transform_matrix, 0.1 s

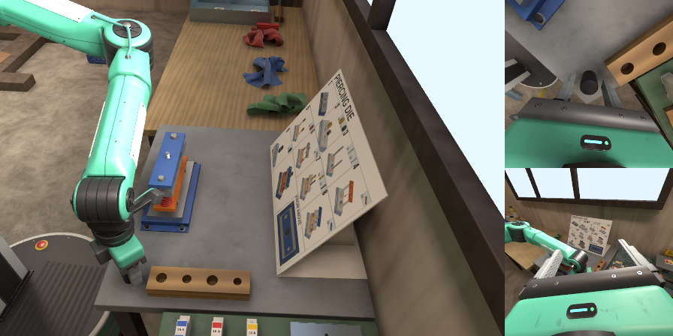R 451 -312 411, 77 62 -15, 63 -77 11, 110. L 534 -172 30, 0 0 -100, 73 -69 0, 52. Camera 785 -515 671, -4 72 -69, 99 11 5
right matrix: 0.047 0.634 0.772 0.451 0.180 -0.765 0.618 -0.312 0.983 0.110 -0.150 0.411; gripper: 0.110
left matrix: 0.688 0.726 -0.004 0.534 0.726 -0.688 -0.003 -0.172 -0.005 -0.001 -1.000 0.030; gripper: 0.052

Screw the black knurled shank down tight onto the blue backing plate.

right matrix: 0.046 0.634 0.772 0.451 0.181 -0.765 0.618 -0.312 0.982 0.112 -0.150 0.411
left matrix: 0.688 0.726 -0.002 0.534 0.726 -0.688 -0.003 -0.172 -0.004 0.001 -1.000 0.026
